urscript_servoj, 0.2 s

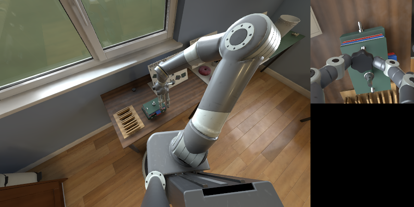R joints 39 33 54 125 -54 48 -160, 483 60 900, 0 0 -100, -98 -20 0, 35, tips 0 -30 175, 30 94 176, 0 28 177, -30 97 176. Torso joints 752. Base. Camera 7 150 1605, 51 -5 -86, -9 -100 0
servoj([0.6728, 0.5702, 0.9413, 2.1903, -0.9356, 0.8397, -2.8003])
rq_move(196)
set_thumb([0.000, -0.030, 0.175])
set_index([0.030, 0.094, 0.176])
set_middle([0.000, 0.028, 0.177])
set_ring([-0.030, 0.097, 0.176])
set_torso([0.752])
set_base([0.000, 0.000, 0.0000])

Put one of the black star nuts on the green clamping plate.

servoj([0.6656, 0.5815, 0.9308, 2.1975, -0.9631, 0.8313, -2.8314])
rq_move(221)
set_thumb([0.000, -0.004, 0.165])
set_middle([0.000, -0.012, 0.159])
set_ring([-0.030, 0.096, 0.176])
